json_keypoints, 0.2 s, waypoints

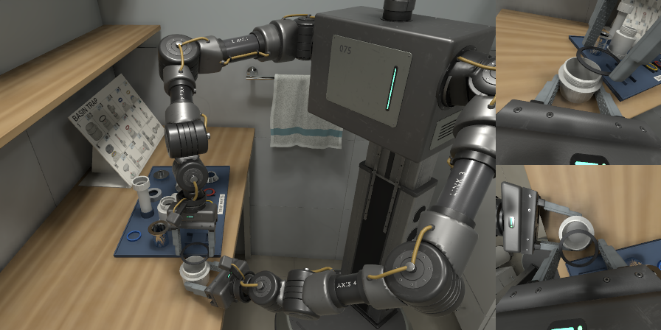R 567 -89 79, 13 16 -98, 76 -64 0, 72. L 578 -59 21, 38 -87 -32, -92 -40 0, 65. Base. Camera 815 502 729, -48 -69 -54, -81 58 -2
{"right": {"points": [551.8, -107.7, 196.5, 531.9, -59.3, 79.0, 602.5, -118.8, 78.8]}, "left": {"points": [532.5, 45.3, 59.7, 539.1, -75.8, 21.0, 616.7, -41.9, 20.9]}, "base": [0.0, 0.0, 0.000]}

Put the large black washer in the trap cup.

{"right": {"points": [563.3, -92.1, 192.2, 545.6, -45.3, 74.7, 612.4, -101.6, 74.7]}, "left": {"points": [532.7, 45.5, 59.7, 543.9, -73.5, 20.9, 612.4, -43.5, 20.7]}}
